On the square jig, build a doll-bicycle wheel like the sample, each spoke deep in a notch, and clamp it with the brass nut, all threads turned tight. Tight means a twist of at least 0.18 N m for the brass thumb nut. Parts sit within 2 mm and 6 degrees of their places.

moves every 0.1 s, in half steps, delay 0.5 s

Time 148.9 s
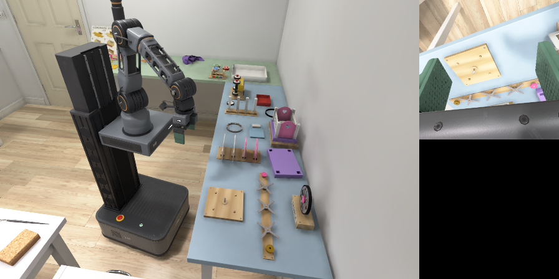C537 R482637441501600500532500595094e424552494

hold
B500500502
B500500508
B500500517
B500500527
B500500536
R501500502 B500500543
B500500550
B500500555
B500500562
B500500567
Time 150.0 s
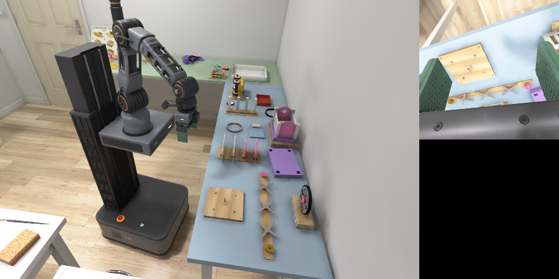C537 R485637446501600500527499596094e426552496

B500500573
R500500502 B500500576
B500500582
B500500584
B500500586
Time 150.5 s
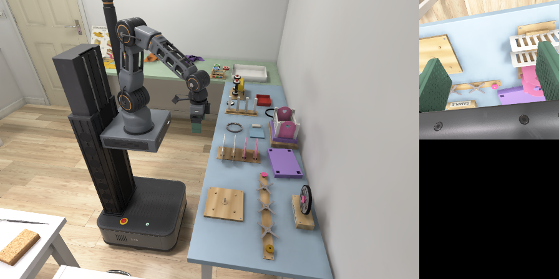C537 R496637465501600500507499600094e428552502

B500500585
B500500585
B500500585
B500500583
B500500579
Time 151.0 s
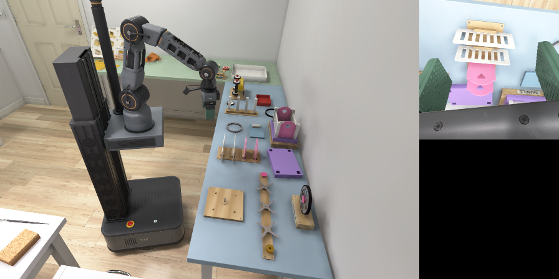C537 R505637492500600501481499598094e429552509

B500500575
B500500572
B500500565
B500500559
R501500498 B500500553
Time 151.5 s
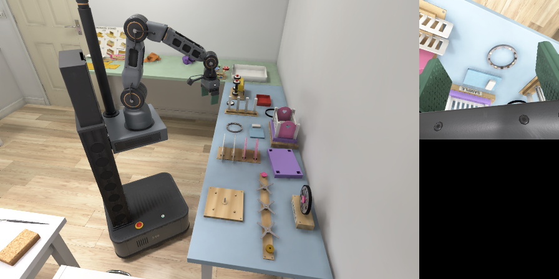C537 R505637528500600501449500586094e427552520

B500500546
B500500538
B500500529
B500500522
B500500513
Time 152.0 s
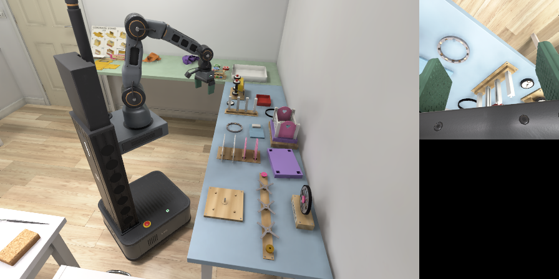C537 R497637553500600501430500571094e424552526

R501500499
B503500495
B507500485
B513500473
R503500500 B517499463
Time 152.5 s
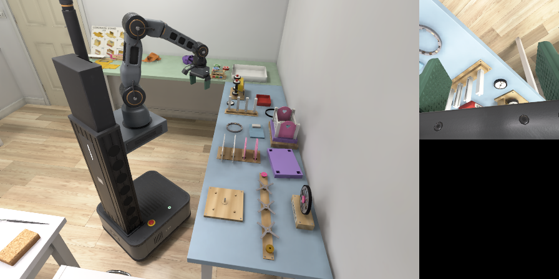C537 R491637564500600501422500563094e422552528

R501500499 B522499455
B526499447
B529498441
B532498433
R501500498 B536498428
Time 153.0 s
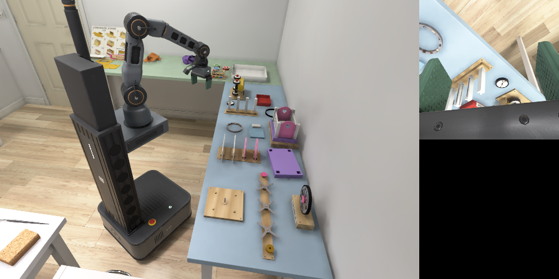C537 R495637563500600501424500565094e425552530

B538497424
B539497420
B541497418
B541497419
B540497419
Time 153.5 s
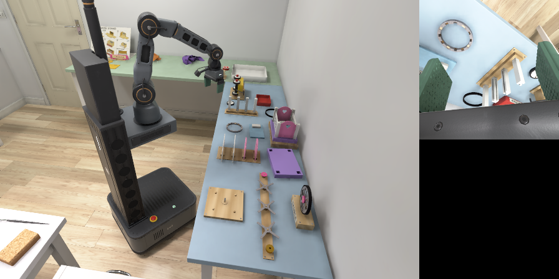C537 R516637551500600501441500581094e442552535

B539497421
B538497424
B536497428
B533497434
B530498440
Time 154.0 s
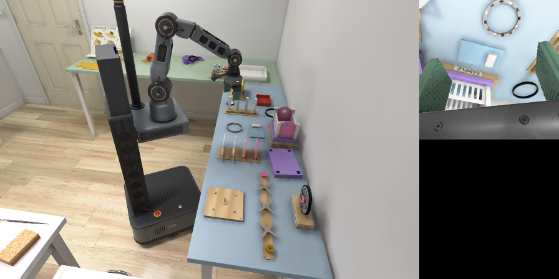C537 R537637532500600501465500593094e459552536

B527498447
B523498456
B518499464
B514499473
B509499483
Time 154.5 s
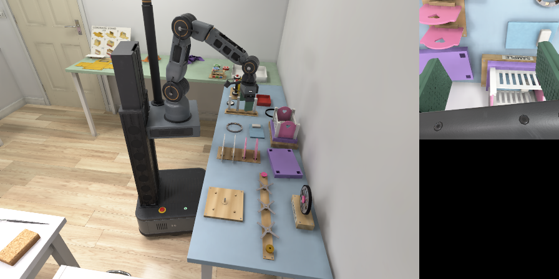C537 R552637504501600501494499600094e481552531

R500498502 B504499492
hold
hold
hold
hold
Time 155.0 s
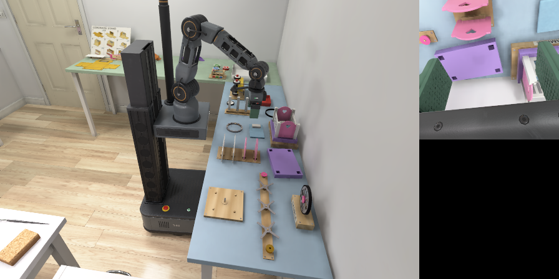C537 R557637490501600501508499600094e489552527

R510504519500504500464 B500500500
R521510539500510500500
R536518560500512500500
R543526577500514500500
R549532591500516500500
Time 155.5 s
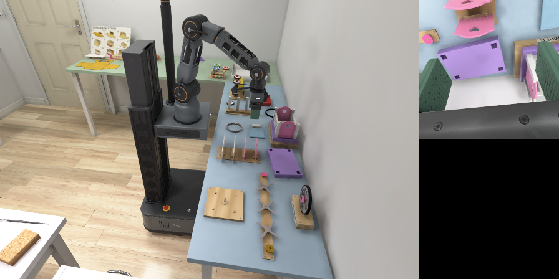C537 R558637489501600500509499600094e489552527

R552534594500516500500
R554534596502516498500
R554536596502516498500
R552536596500516500500
R555538598500516500500
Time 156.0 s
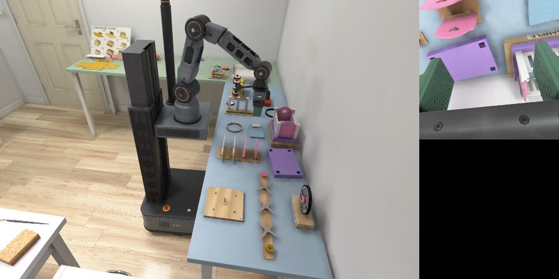C537 R565641504500600500519500598080e495553529

R554538596502516498500
R554538594502516498500
R554538596502514500500
R554538596500514500500
R552540596500516498500
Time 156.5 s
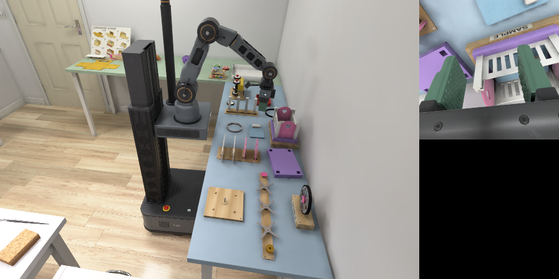C537 R579650529500600500533500594058e508558534

R552540594502516498500
R552542594502516498500
R554542592500516500500
R554544594500516500500
R551546590502516498500
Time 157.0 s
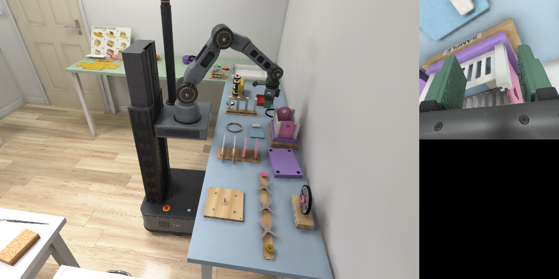C537 R593661554500600500546500589058e523567543

R545544579502516498500
R539542568500516500500
R527534546500514500500
R518528529502510498500
R508514511502506498500
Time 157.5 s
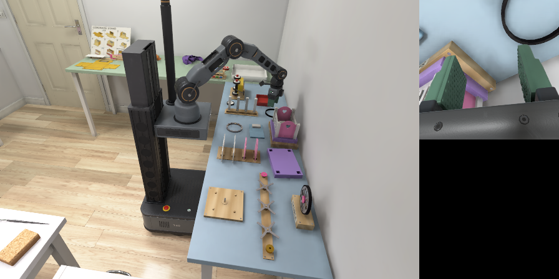C537 R607672579500600500559500581058e537585556

hold
hold
hold
hold
R499520494
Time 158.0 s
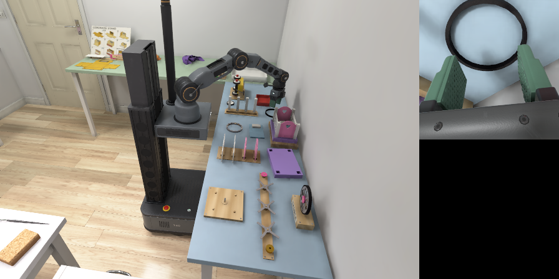C537 R614681593500600500568500573058e542598562

R498538488
R497546486
R498542488
R499538494
R500534498
R500522500
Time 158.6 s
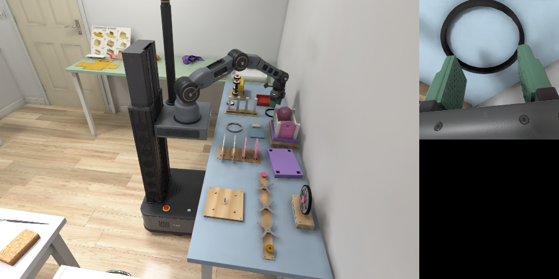C537 R614684592500600500568500573058e543599562

R500510500500500500519
R500504500
hold
hold
hold
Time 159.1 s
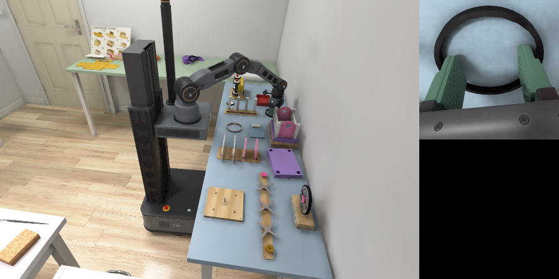C537 R614694590500600500568500573058e544603562

hold
hold
hold
R500478498
R497454496
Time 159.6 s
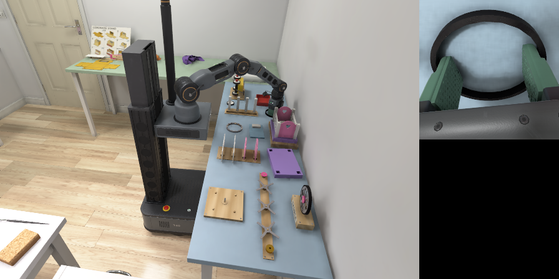C537 R614695590500600500568500573071e545604562

R490430488
R481418475
R468414457
R456422439500498500500
R448434426
R442446419
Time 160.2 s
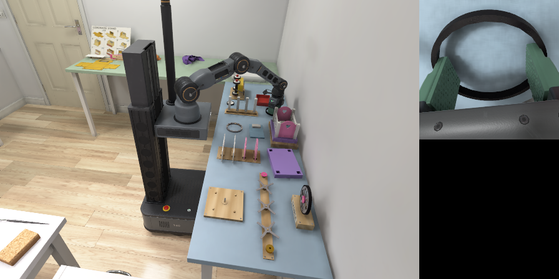C537 R613691590500600500568500573074e544601562

R439458414
R438466410
R440474407
R437478404
R439482401
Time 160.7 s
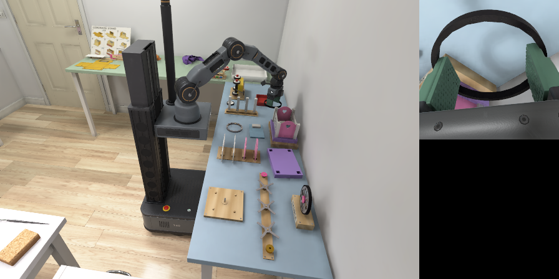C537 R603669575501600500568499574074e530575551

R441486399498500502500
R441492401
R443494403
R445496398498498500500
R445498398
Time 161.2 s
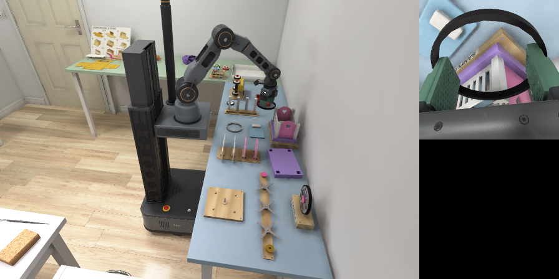C537 R587661552501600501567499574074e515562540

R445502398
R446502398
R449504400
R448506396
R450510395
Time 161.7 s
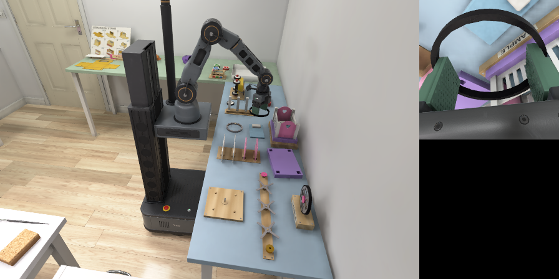C537 R571659525501600500567499574074e503556531

R452510397
R454512397
R456514394500498500500
R456514394
R456516392
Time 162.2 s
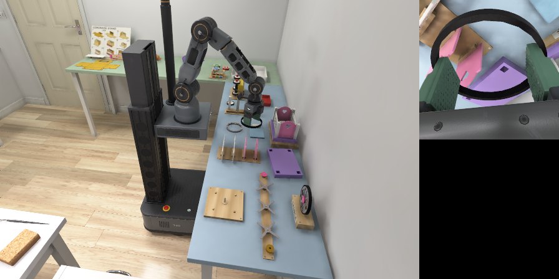C537 R557659499501600500567499575074e497555524

R458518392
R460520394
R460522394
R462524391
R463526391
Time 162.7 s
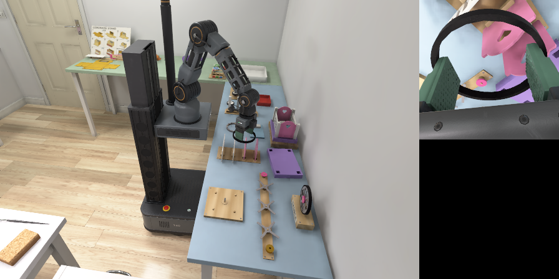C537 R545663471501600500566499575074e498557513

R466526392498498500500
R466530392
R466534394
R468540394
R471542398
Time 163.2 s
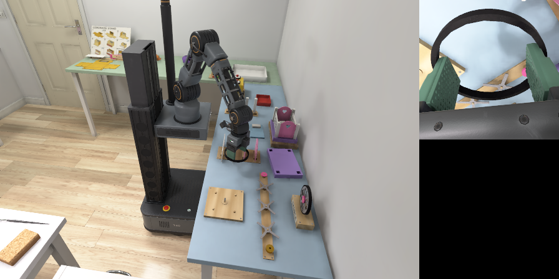C537 R535668444501600500566499575074e499565497

R475546409
R480548426
R487544452
R493536473
R498520490
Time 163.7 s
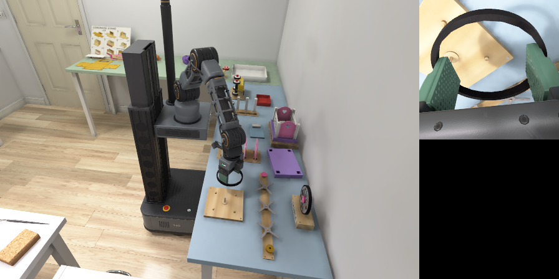C537 R527675419501600500565499576074e499576482

hold
hold
hold
R502510500
R504518501
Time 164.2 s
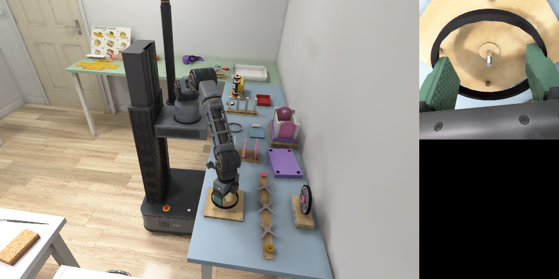C537 R523687402501600500565499576074e498591470

R504520501
R502516502
R500512500
R500510500
hold
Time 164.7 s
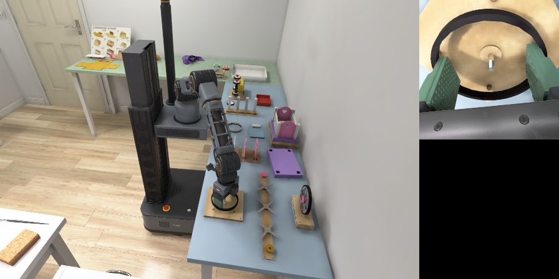C537 R523689402501600499565500576074e498592469

hold
R500502500500498500492
hold
R500502500500500500492
hold
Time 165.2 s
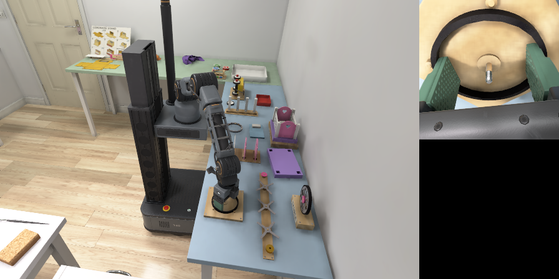C537 R523692402501600499565500576074e499594469

hold
R500500500
hold
hold
hold
hold
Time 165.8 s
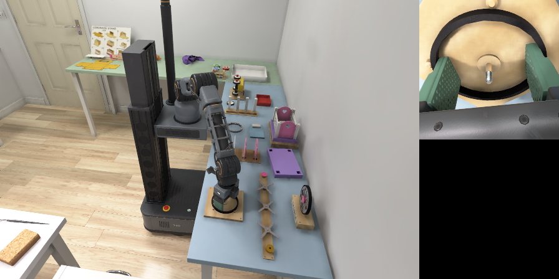C537 R523692403501600499565500576066e499594469

R500480500500500500503
R501458504
R506434519500496500500
R513424538500492500500
R521424559500488500500
R526434576500486500500
R529444588500486500500
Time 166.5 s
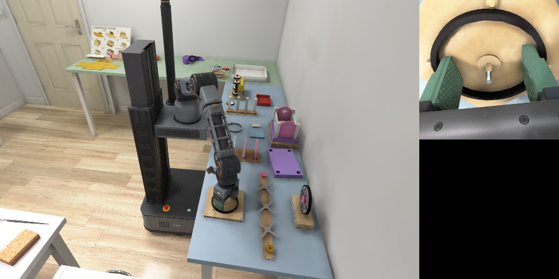C537 R523690402501600499565500576066e498591470

R532454594500486500500
R534462595502486500500
R534466597502486502500
R535470599500488502500
R535474599500488500500
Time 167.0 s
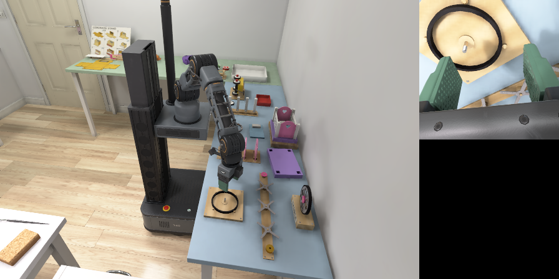C537 R527673414501600499559500581069e498577481

R535478603502486500500
R535480603502486500500
R535482603500486500500
R535484603500486500500
R535486601502486500500
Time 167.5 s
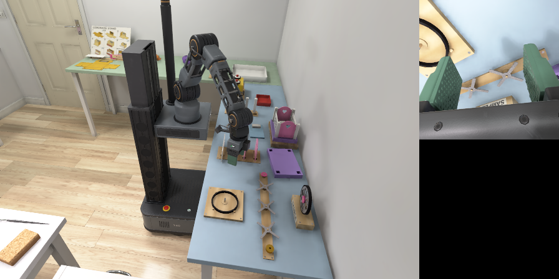C537 R536662442501600499547501588069e498561502

R537486603502486500500
R535488601502486500500
R534490597500486500500
R529494580500488500500
R521496559502490500500
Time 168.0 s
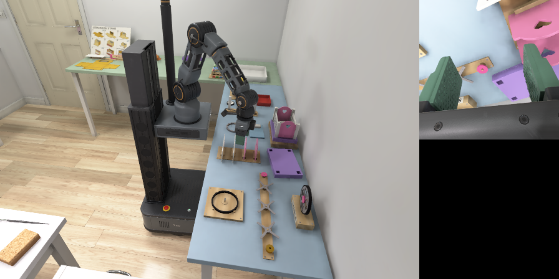C537 R545657470501600499536501593069e495555518

R512498530502494500500
hold
R502500502
R500500500
hold
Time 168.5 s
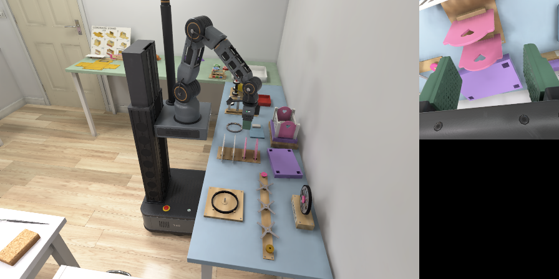C537 R553654494501600499524501597069e492553526

B498500496
B494500487
B490500476
B486500467
R500500498 B482501459
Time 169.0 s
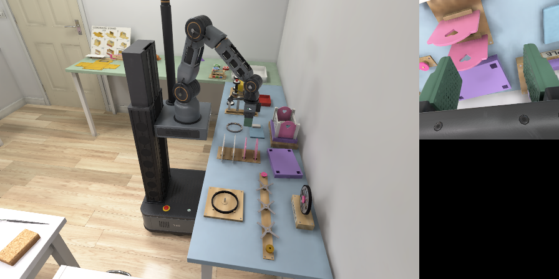C537 R554654496501600499523500597069e492553526

B478501450
B475501443
B472502438
B469502431
B467502425
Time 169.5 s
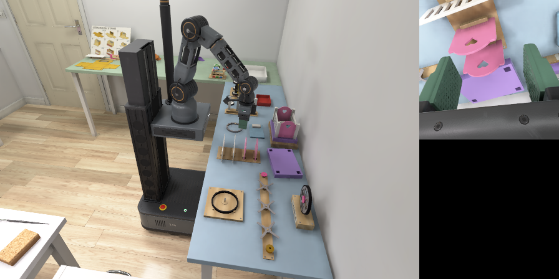C537 R547654490501600499529500596069e488553525

B465503422
R500500500 B464503419
B463503418
B463503417
B463503417
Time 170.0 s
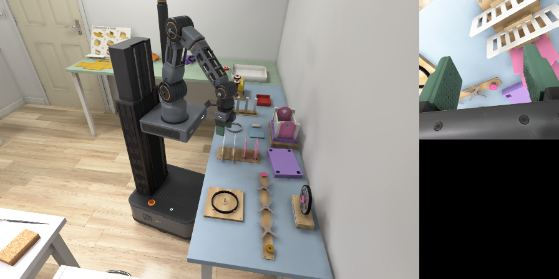C537 R516654473501600499553500585069e467553522

R500500500 B463503418
B464503421
B466503424
B468503429
B470502435
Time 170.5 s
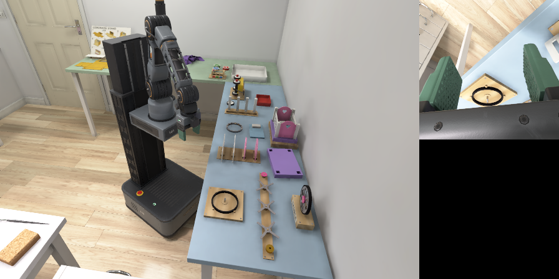C537 R475654464501600499576500565069e444553525

B473502442
B476502448
R503500499 B480502454
B484501464
B488501473
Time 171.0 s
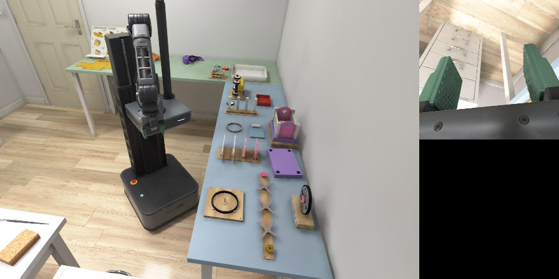C537 R440654466500600498590500543069e427553532

B491501480
R500500500 B495501489
B502501494
B512501491
B524500482
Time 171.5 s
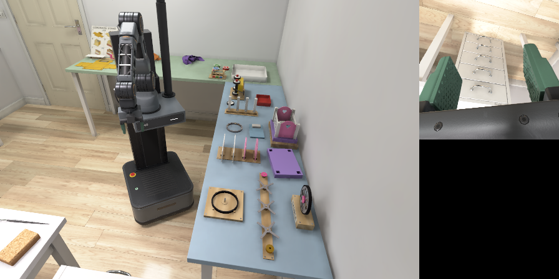C537 R418654472500600498596500528069e415553541

B535500470
B545499461
B553498457
B561497452
B565497450
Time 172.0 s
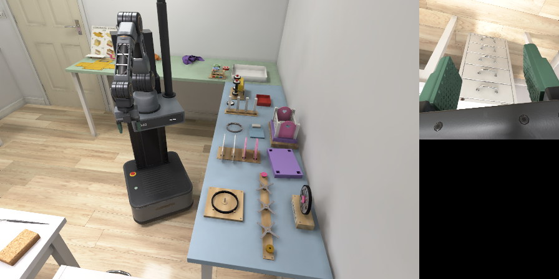C537 R416653470500600498597500524069e415553538

B567496450
B566496450
R498500500 B564496453
B561497457
B555497462
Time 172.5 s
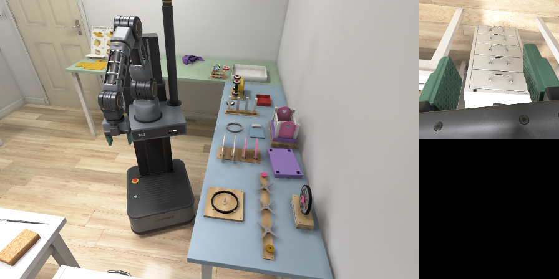C537 R411654445500600498599500512069e418553517

B546498469
B536498477
B525498485
R502500502 B513499493
B504499502
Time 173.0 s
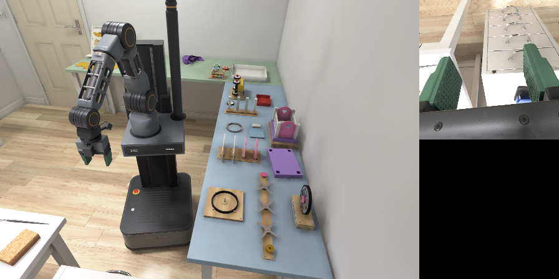C537 R399654414500600499600500495069e419553484

B501499510
B502499518
R500500498 B504499527
B506499535
R502500500 B508499543
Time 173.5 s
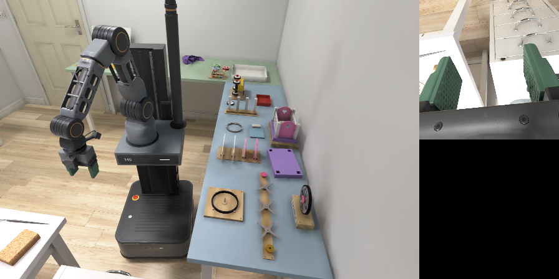C537 R394654402499600499599500488069e417553467

B510499551
B511499558
B512500565
B513500572
R502500498 B514500576
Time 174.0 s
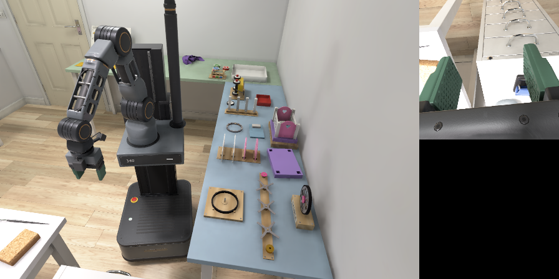C537 R404654397500600498600500498069e421553464

R502500498500498500500 B515500581
B515500586
B516500590
B516501590
B517501591
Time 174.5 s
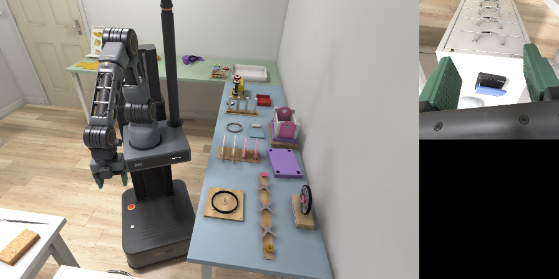C537 R426654390500600498598500518069e428553459

B517501591
B516501588
B516501588
B515501584
B515501579
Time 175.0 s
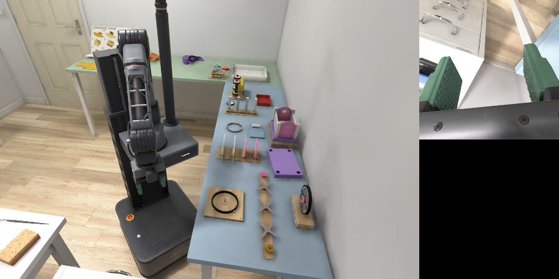C537 R460654387500600499588500548069e440553454

B514501575
B513501569
B512500563
R497498500 B510500555
B509500547
